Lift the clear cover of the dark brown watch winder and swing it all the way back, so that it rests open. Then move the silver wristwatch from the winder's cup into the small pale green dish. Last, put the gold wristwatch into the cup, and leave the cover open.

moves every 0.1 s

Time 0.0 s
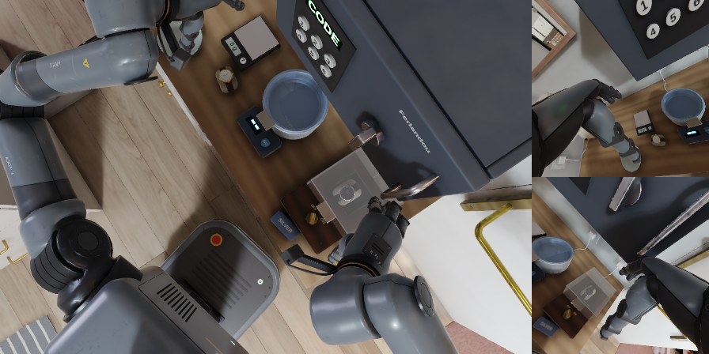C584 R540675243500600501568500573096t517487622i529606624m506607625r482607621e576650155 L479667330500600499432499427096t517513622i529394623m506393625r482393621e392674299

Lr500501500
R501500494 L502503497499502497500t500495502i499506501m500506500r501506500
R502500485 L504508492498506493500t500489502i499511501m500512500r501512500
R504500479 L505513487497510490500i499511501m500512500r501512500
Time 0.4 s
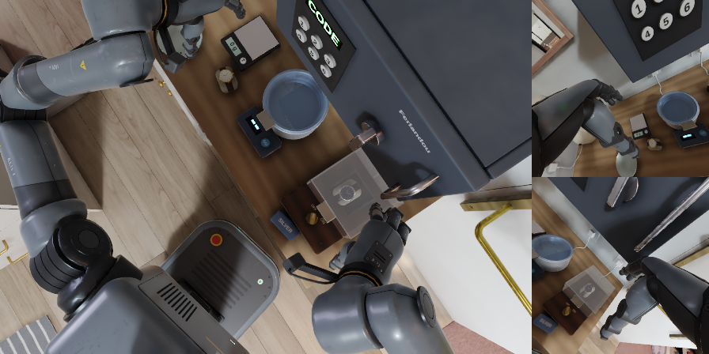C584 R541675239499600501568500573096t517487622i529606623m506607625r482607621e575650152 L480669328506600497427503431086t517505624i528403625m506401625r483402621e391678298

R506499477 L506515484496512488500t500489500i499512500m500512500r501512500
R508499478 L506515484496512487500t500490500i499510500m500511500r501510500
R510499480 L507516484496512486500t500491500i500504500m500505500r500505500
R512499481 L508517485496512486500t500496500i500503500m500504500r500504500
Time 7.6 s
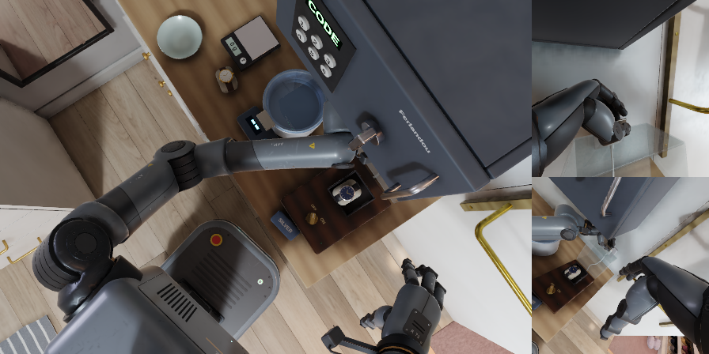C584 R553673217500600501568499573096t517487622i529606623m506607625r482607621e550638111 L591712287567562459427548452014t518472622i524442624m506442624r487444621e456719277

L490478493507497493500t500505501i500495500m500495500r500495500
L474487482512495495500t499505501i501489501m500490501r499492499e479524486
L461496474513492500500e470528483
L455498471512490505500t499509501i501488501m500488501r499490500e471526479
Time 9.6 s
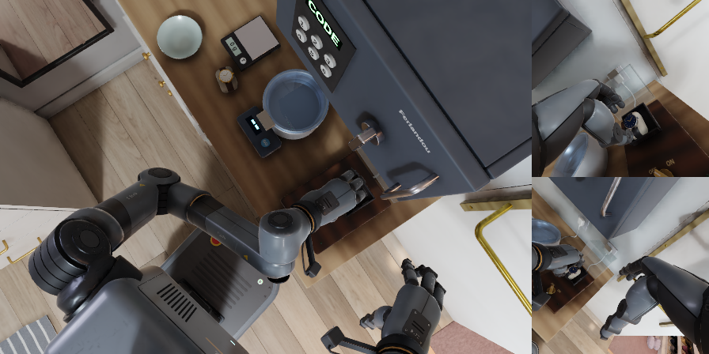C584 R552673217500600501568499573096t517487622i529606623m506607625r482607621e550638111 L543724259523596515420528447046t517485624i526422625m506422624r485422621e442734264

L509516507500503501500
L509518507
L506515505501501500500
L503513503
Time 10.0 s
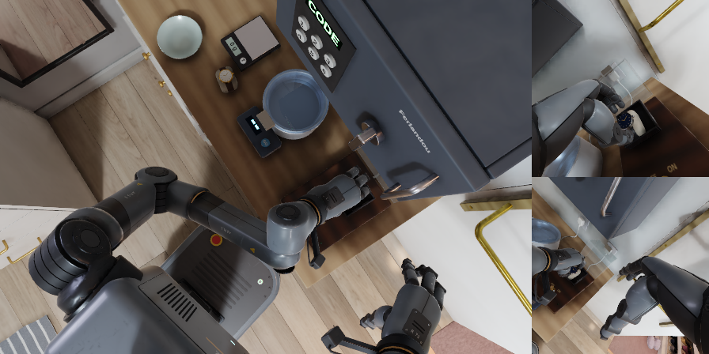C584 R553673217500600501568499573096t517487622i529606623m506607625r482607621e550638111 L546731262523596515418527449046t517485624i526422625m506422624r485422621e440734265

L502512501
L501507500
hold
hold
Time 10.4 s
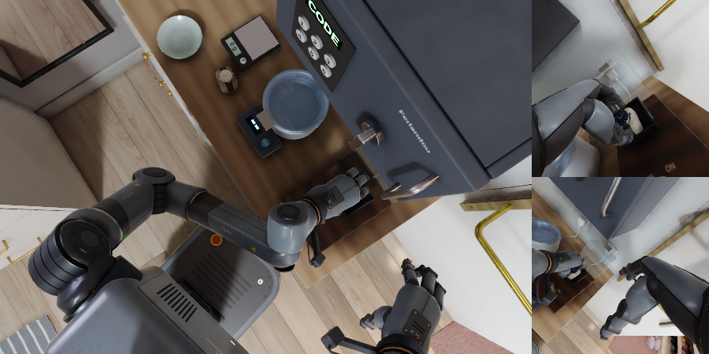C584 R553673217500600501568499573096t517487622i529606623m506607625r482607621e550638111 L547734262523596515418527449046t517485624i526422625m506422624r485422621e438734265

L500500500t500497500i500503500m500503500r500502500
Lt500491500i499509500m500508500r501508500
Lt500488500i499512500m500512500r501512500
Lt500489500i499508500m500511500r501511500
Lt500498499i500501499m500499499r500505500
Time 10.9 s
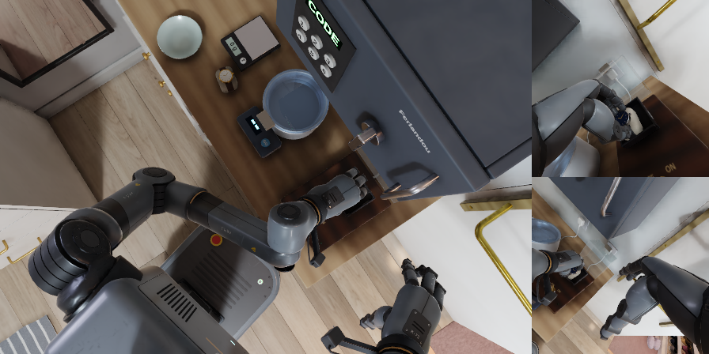C584 R553673217500600501568499573096t517487622i529606623m506607625r482607621e550638111 L547734262523596515418528449029t517476624i526431625m506431625r486433621e439734265

Lt501492497i500504498m500499498
Lt501485495i499508497m500502498
hold
Lt501491499i499507499m500504500r500501500
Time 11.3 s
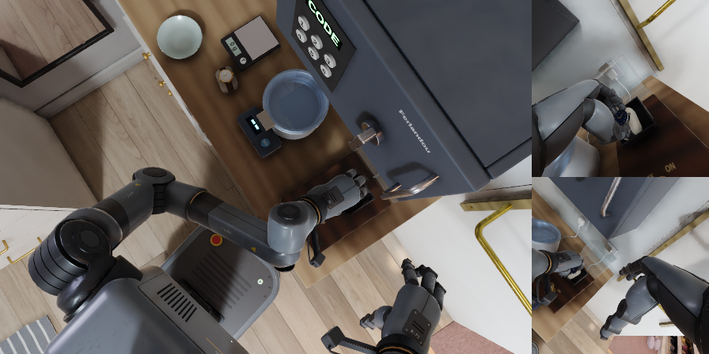C584 R553673217500600501568499573096t517487622i529606623m506607625r482607621e550638111 L547734262523596515418527449028t516474622i526430624m506429624r486434621e438734265

Lm500505499
hold
Lm500504499
hold
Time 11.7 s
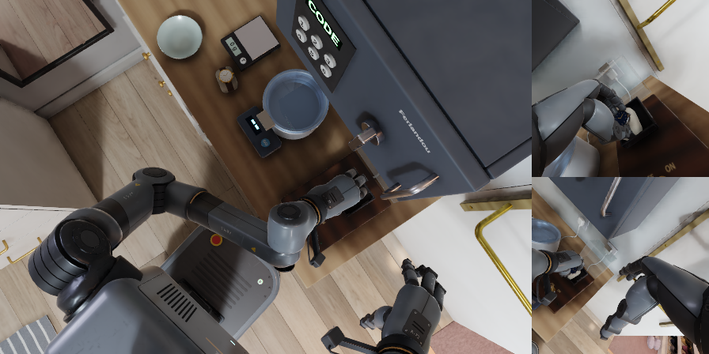C584 R553673217500600501568499573096t517487622i529606623m506607625r482607621e550638111 L547734262523596515418527449028t516475623i526431625m506430624r486435621e438734265

L500498500
L498487499
L494474498
L489464500499498500500
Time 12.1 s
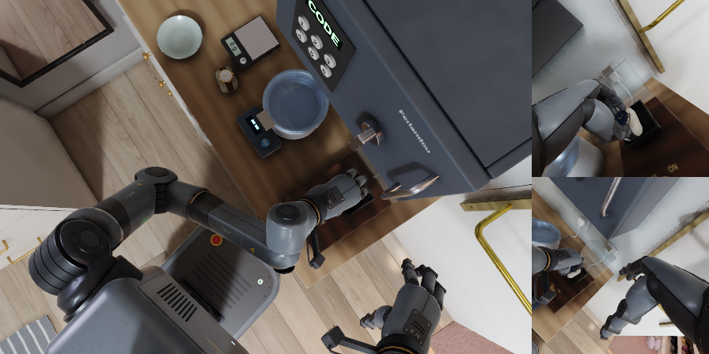C584 R553673217500600501568499573096t517487622i529606623m506607625r482607621e550638111 L546730262523596515418527449028t516475623i526431625m506430624r486435621e440734265

L483462505498495501500t502489497e513494504
L474472518498494502500t502487497i499508498
L466485531498493502500t502485496i499509498m500504499
L462495538498493502500t502485496
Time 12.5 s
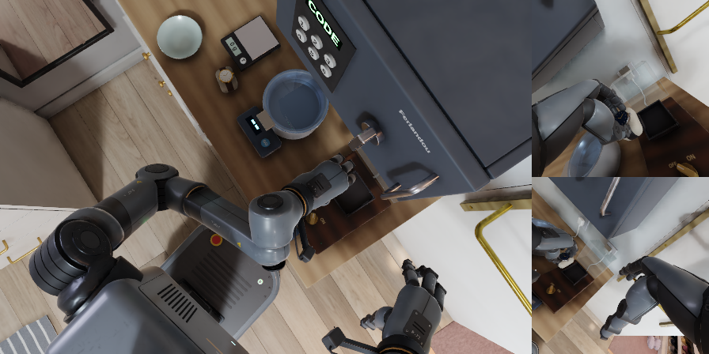C584 R553673217500600501568499573096t517487622i529606623m506607625r482607621e550638111 L537717267520597514422525443028t517475623i526431625m506430624r486435621e440733267

L462498540499494501500t502483495i499512497m500507498r500502500
L463500540499495502500t502483496
L464501538499495502500e468501504
L464502538499494502500e469500503
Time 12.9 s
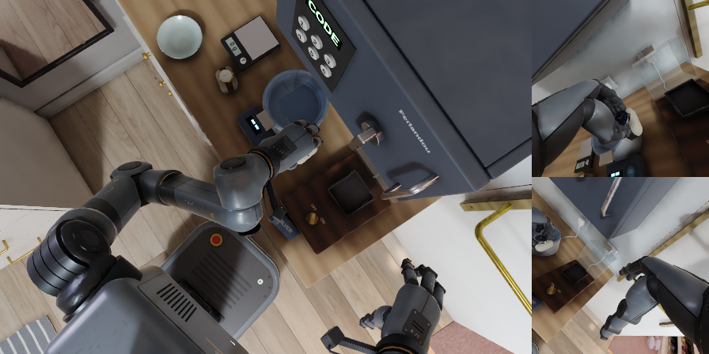C584 R552673217500600501568499573096t517487622i529606623m506607625r482607621e550638111 L519716286517598513427521435027t517475623i525432625m506430624r486437621e426734268

L463502539499494502500e471500500
L463501539499494501500e473500498
L463501539499494501500
L463501539499495502500
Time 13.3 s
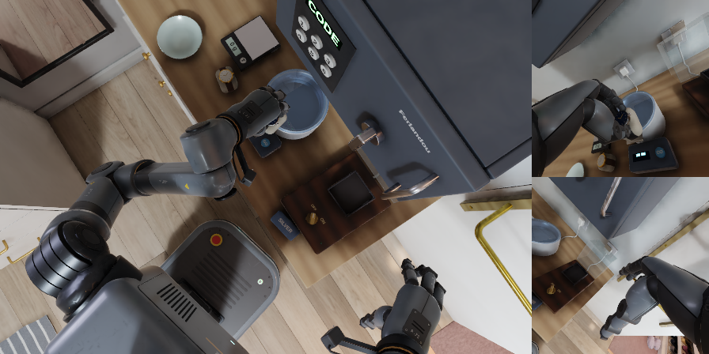C584 R552673217500600501568499573096t517487622i529606623m506607625r482607621e550638111 L503717304514598512432519429027t517475623i525432625m506431624r486437621e414734267

L464501538499495502500
L464501538499494502500
L463501539499494502500
L463501539498494502500
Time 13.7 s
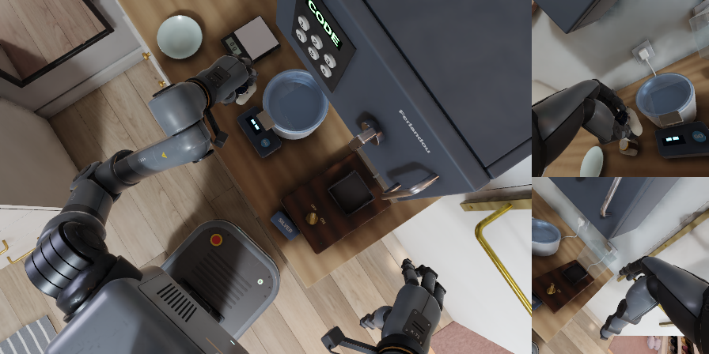C584 R553673217500600501568499573096t517487622i529606623m506607625r482607621e550638111 L487717321511599511438515423027t516475623i525432625m506431624r486437621e407733267

L464501539498494501500
L464501538499495501500
L464501538499495502500
L463501539499494502500
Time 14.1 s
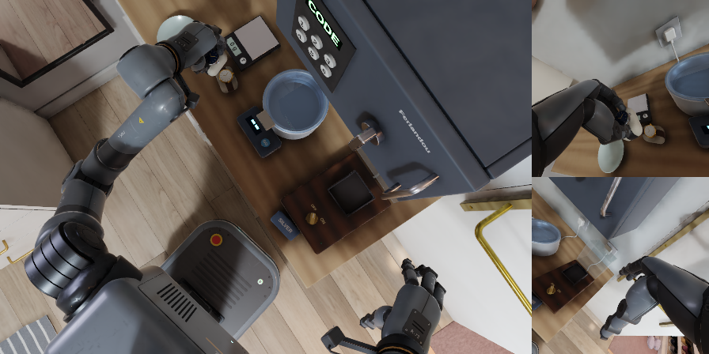C584 R552673217500600501568499573096t517487622i529606623m506607625r482607621e550638111 L470718338508599509444512418027t516475623i525432625m506431624r486437621e402731268

L464501539499494502500
L464504538499494502500
L465507538499494502500
L468514534499494501500
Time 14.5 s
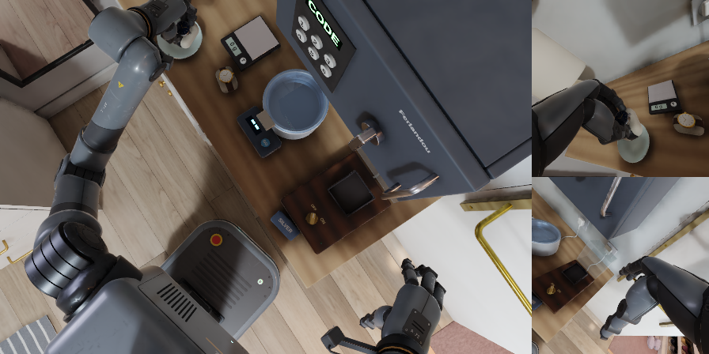C584 R552673217500600501568499573096t517487622i529606623m506607625r482607621e550638111 L455720355505600507451508413027t516475623i525432625m506431624r486437621e400727272

L473522528500495501500
L483532517500497501500
L493538508500498501500
L499537502500498501500
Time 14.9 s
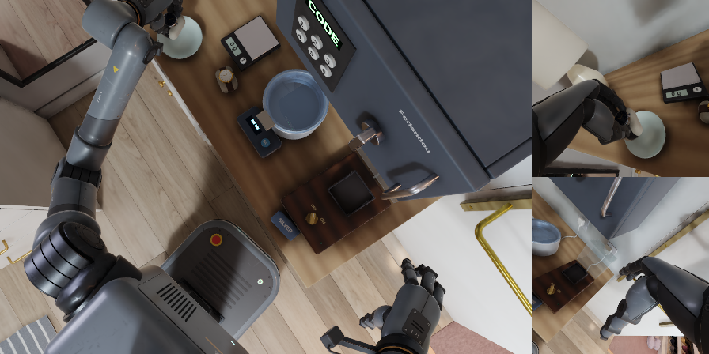C584 R552673217500600501568499573096t517487622i529606623m506607625r482607621e550638111 L446732364504600506456507411027t516475623i525432625m506431624r486437621e398729269

L501530500
L500517499
L500506499
hold
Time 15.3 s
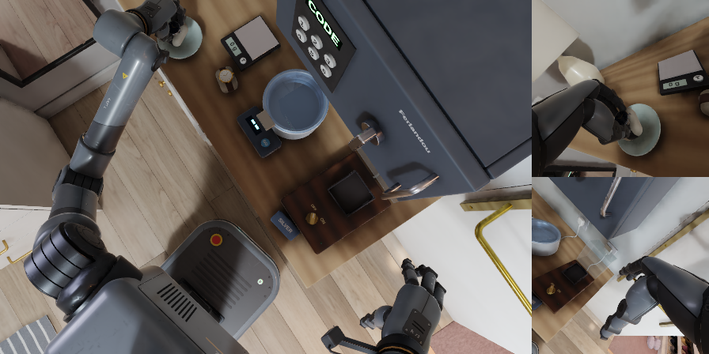C584 R552673217500600501568499573096t517487622i529606623m506607625r482607621e550638111 L446741364503600506457507410027t516475623i525432625m506431624r486437621e398731266

hold
hold
hold
L502507500
L503514500
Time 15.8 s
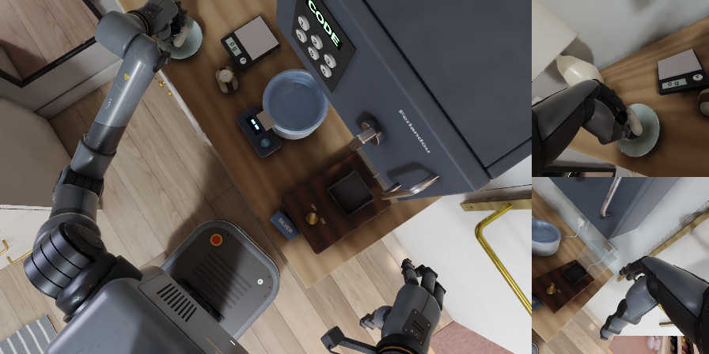C584 R552673217500600501568499573096t517487622i529606623m506607625r482607621e550638111 L447743363503600506457507410027t516475623i525432625m506431624r486437621e398731266

L502516500
L501513500
L500510500
L500507500
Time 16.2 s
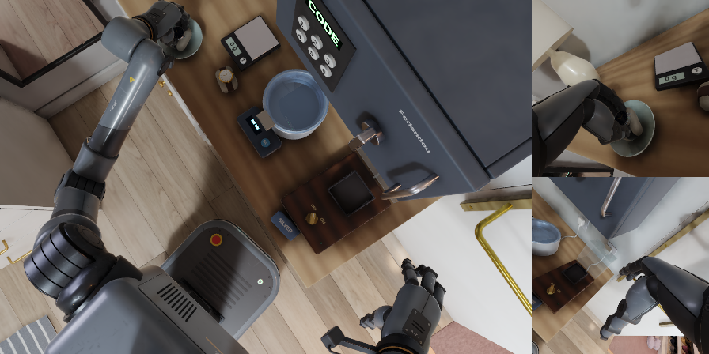C584 R552673217500600501568499573096t517487622i529606623m506607625r482607621e550638111 L447749364503600506457507410027t516475623i525432625m506431624r486437621e398732264

L500504500
hold
hold
hold
L500500500t504483495i499511497
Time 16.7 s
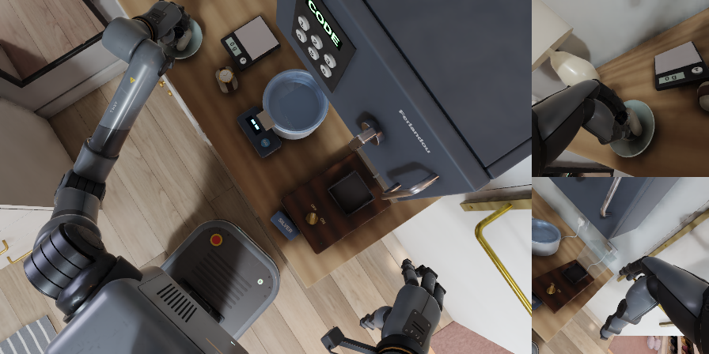C584 R552673217500600501568499573096t517487622i529606623m506607625r482607621e550638111 L447749364503600507457507410027t516475623i525432625m506430624r486437621e398732264

hold
hold
hold
L500500500
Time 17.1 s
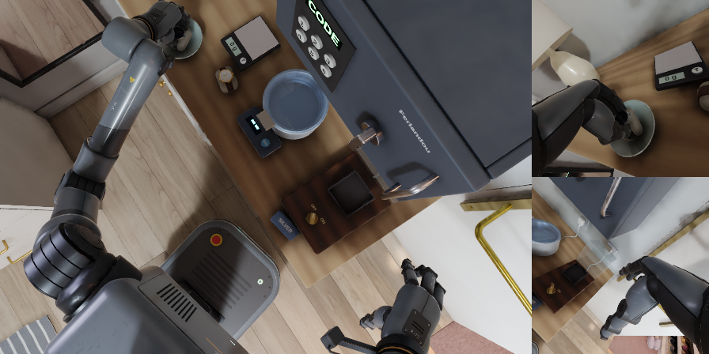C584 R552673217500600501568499573096t517487622i529606623m506607625r482607621e550638111 L447749364503600506457507410027t517475623i525432625m506431624r486437621e398732264

hold
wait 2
Lt501488497i499508498m500505498
Lt500496500i500502500m500501500
Lt500501500i500499500m500499500r500499500
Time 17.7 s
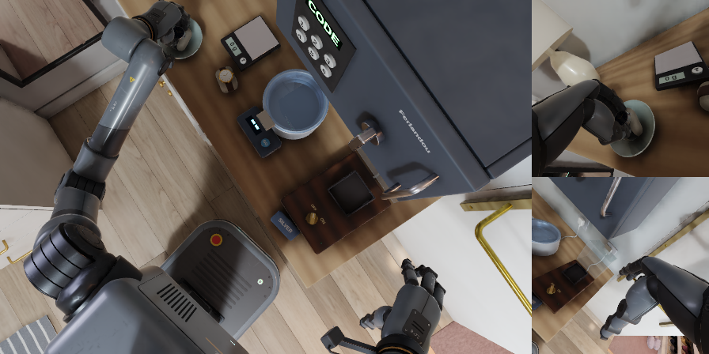C584 R552673217500600501568499573096t517487622i529606623m506607625r482607621e550638111 L447749364503600506457507410028t517475623i525431625m506430624r486437621e398732264

Li500499500m500498500r500498500
Lt501501500i500498500m500498500r500497500
Lt501502500i500498500m500498500r500497500
Lt500503500i500496500m500497500r500497500
Li500497500m500498500
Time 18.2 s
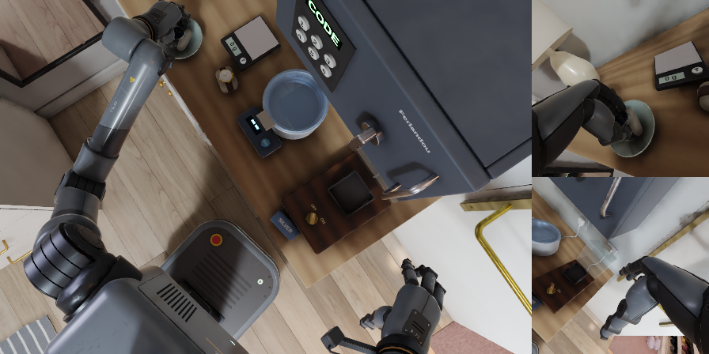C584 R552673217500600501568499573096t517487622i529606623m506607625r482607621e550638111 L447749364503600506457507410035t518479623i526427625m506427625r486433621e398732264

Lt500502500r499494500
Lt500501500r499494500
hold
Lt499501500
Lr500499500
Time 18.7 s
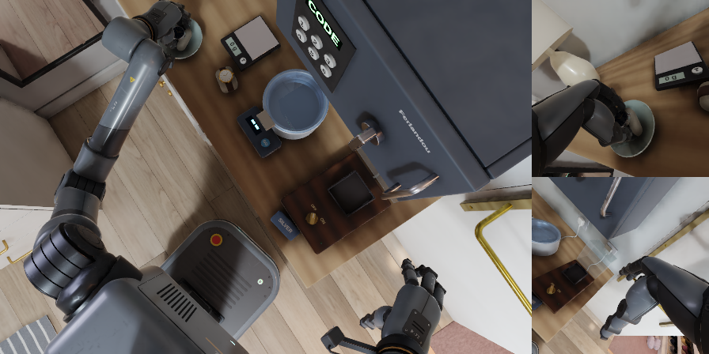C584 R552673217500600501568499573096t517487622i529606623m506607625r482607621e550638111 L447749364503600506457507410038t517480623i526426625m506426625r485426621e398732264

hold
hold
L500484499500501500500t500503500i500497500m500497500r500496500
L501470497500503500500t500504500i500496500m500496500
L508470491500507500500
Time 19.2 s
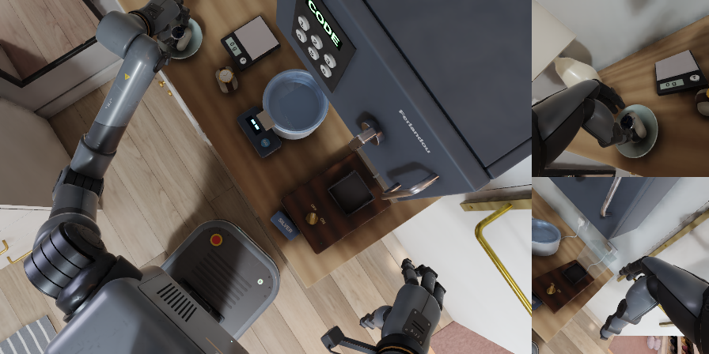C584 R552673217500600501568499573096t517487622i529606623m506607625r482607621e550638111 L448741363503600506454507412043t517483623i526423625m506423625r485423621e398731266

L515478485500511500500
L518486483500514500500r500499500
L518493483500517500500
L518498482500518500500
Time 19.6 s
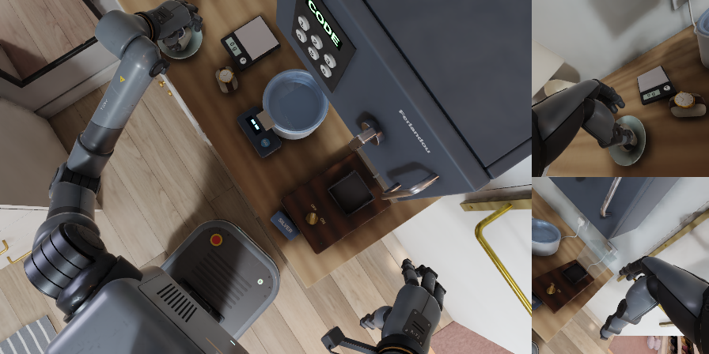C584 R553673217500600501568499573096t517487622i529606623m506607625r482607621e550638111 L456736355504600506435507424045t517484623i526422625m506422625r485422621e397730267

L520499480500518500500
L522499478499518500500
L523500478499518500500
L521500480500518500500
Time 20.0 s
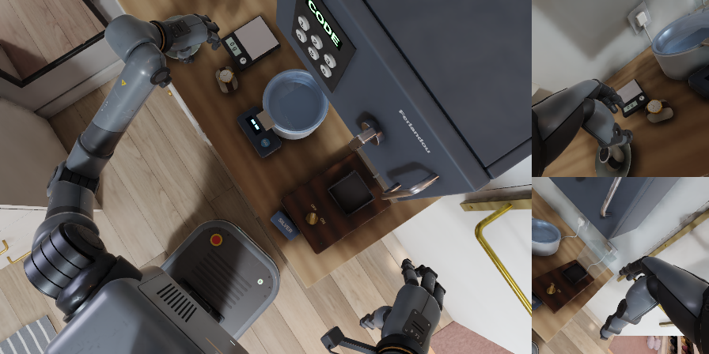C584 R553673217500600501568499573096t517487622i529606623m506607625r482607621e550638111 L465735346505600504417507445046t517484623i526422625m506422625r485422621e396729267

L519500481500518500500
L517501483500517499500
L515502486500517499500
L514507487500513500500
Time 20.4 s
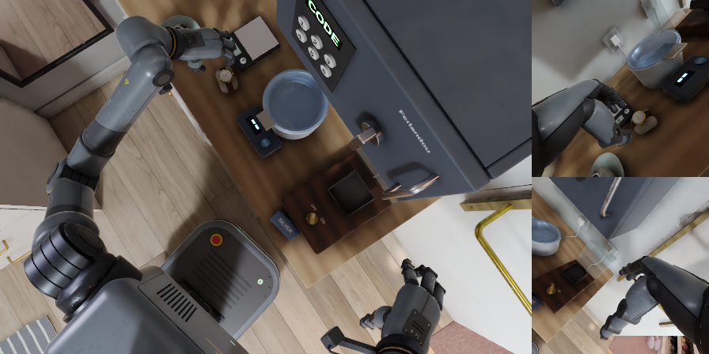C584 R552673217500600501568499573096t517487622i529606623m506607625r482607621e550638111 L472736339507600503406507468046t517484623i526422625m506422625r485422621e396728269

L512512489499508500500
L507509493
L502504497500501500500
hold
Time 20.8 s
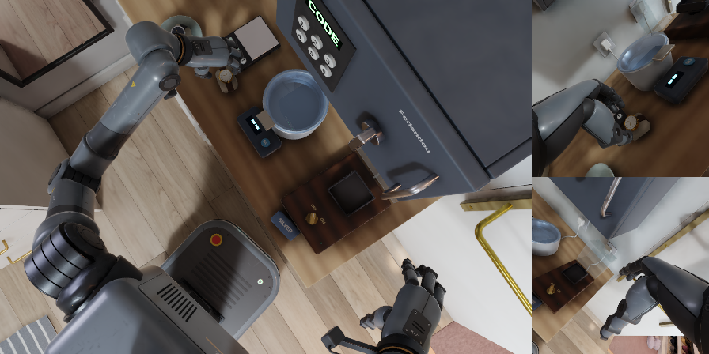C584 R553673217500600501568499573096t517487622i529606623m506607625r482607621e550638111 L475740336506600502404507473046t517484623i526422625m506422625r485422621e397729268

hold
L503508501500496500500
L506517500500493500500
L505519500500494500500
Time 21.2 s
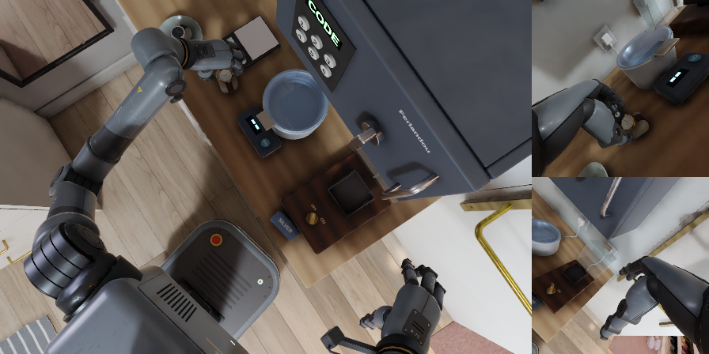C584 R553673217500600501568499573096t517487622i529606623m506607625r482607621e550638111 L477744336506600502406507467046t517484623i526422625m506422625r485422621e397730267

L504516500500496500500
L502514500
L500513499
L499508500
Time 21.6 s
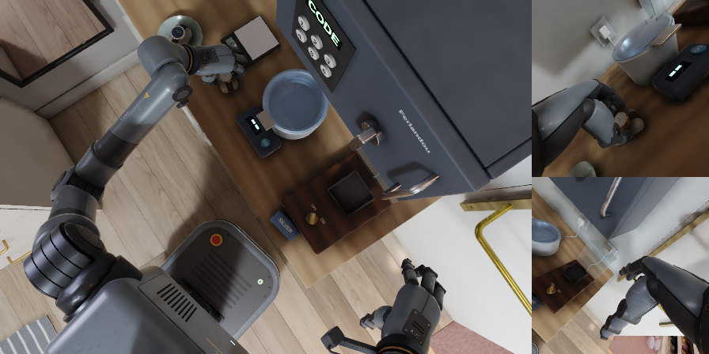C584 R552673217500600501568499573096t517487622i529606623m506607625r482607621e550638111 L477750336506600502407506465046t517484623i526422625m506422625r485422621e397732264

hold
L500500500
Lt500497500i500503500m500503500r500503500
Lt500491500i499509500m500508500r501508500
Lt500488500i499513500m500512500r501512500
Lt500489500i499508500m500511500r501511500
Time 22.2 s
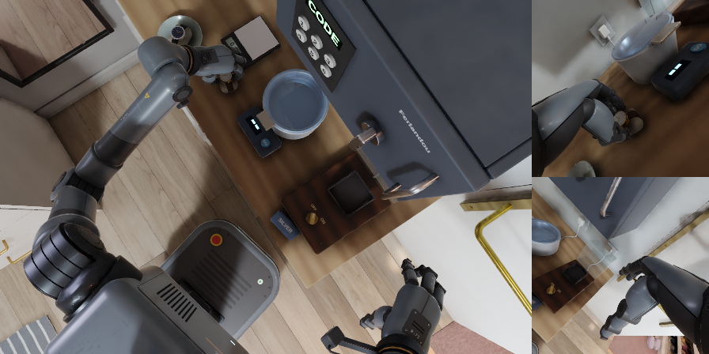C584 R552673217500600501568499573096t517487622i529606623m506607625r482607621e550638111 L477751336506600502407507465035t517479623i526428625m506427625r485427621e397732264

Lt500502500i499506500m500502500r500505500
Lt501495499i500503499m500501499r500504500
Lt502487497i500507498m500502498
Lt502480495i499508497m500504498
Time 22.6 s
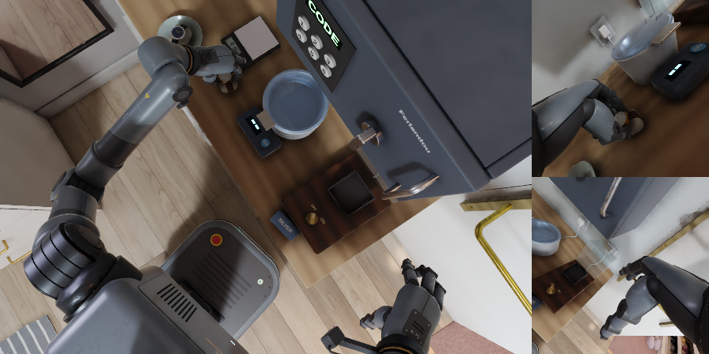C584 R553673217500600501568499573096t517487622i529606623m506607625r482607621e550638111 L477750336506600502407507465029t517478624i525433625m506431625r486435621e397732264

Lt501488497i500506498m500503499
Lt501487497i499508498m500506499r500502500
Lt501488498i499509498
hold
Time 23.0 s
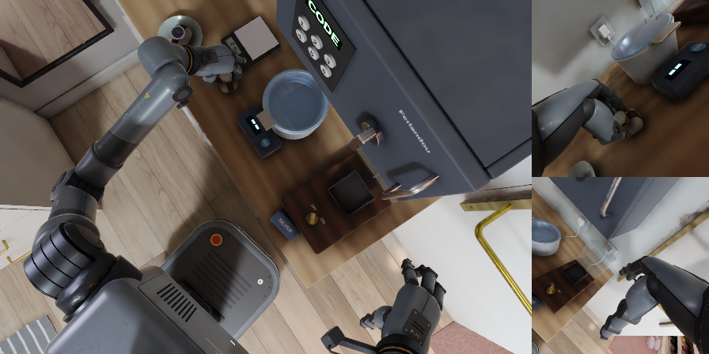C584 R553673217500600501568499573096t517487622i529606623m506607625r482607621e550638111 L477751336506600502407507465027t517476623i525433625m506431625r486438621e397732264

hold
L500487500e504500503
L500472500
L500461500500499499500t502486496
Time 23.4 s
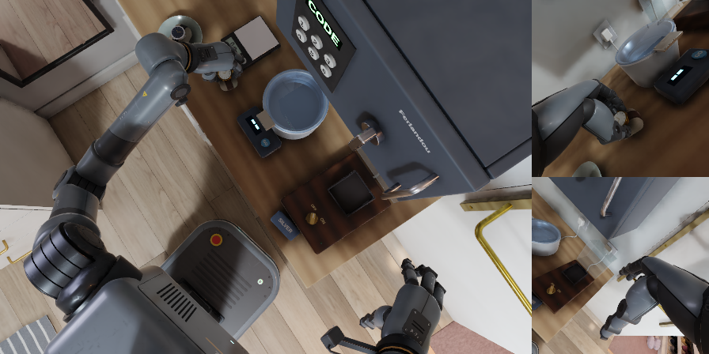C584 R552673217500600501568499573096t517487622i529606623m506607625r482607621e550638111 L477747336506600502407507464027t516476624i525433625m506431625r486438621e398731265

L500455499t502485496
L503451495t502483496i499509498m500506498
L508452490501499499500t502481495i499511497
L517461480501498498500
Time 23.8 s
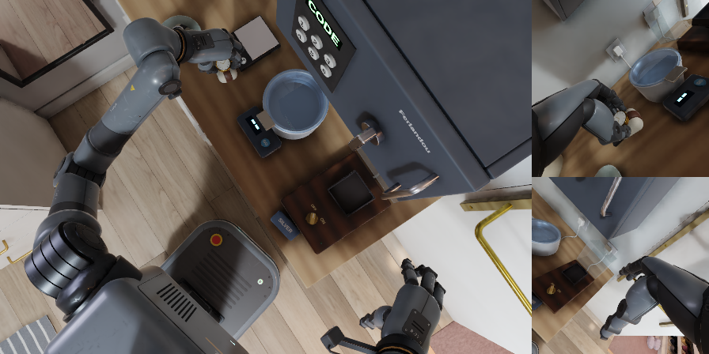C584 R552673217500600501568499573096t517487622i529606623m506607625r482607621e550638111 L479724334508600503407508463027t516476623i525433625m506431625r486438621e400727273

L525473469501497498500t502482495m500507497
L531484463501497497500
L534492460501497497500
L534496460501497497500e515508494
